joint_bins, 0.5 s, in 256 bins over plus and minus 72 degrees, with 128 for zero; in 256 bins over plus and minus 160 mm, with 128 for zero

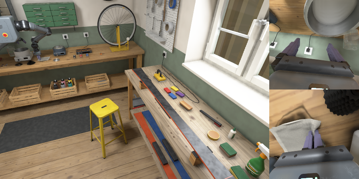R joints 61 38 -102 96 -62 -26 149, 383 -194 898, 0 0 -100, 9 100 0, 9. L joints 15 7 -43 115 13 -85 20, 504 -11 1134, 61 -22 -77, 25 96 -7, 94. Torso joints 692. Base. Camera -2287 -826 1877, 79 -27 -56, -33 -94 0

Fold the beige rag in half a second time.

128 158 135 145 144 145 107 14 128 128 128 128 128 128 128 255 128 128 128 128
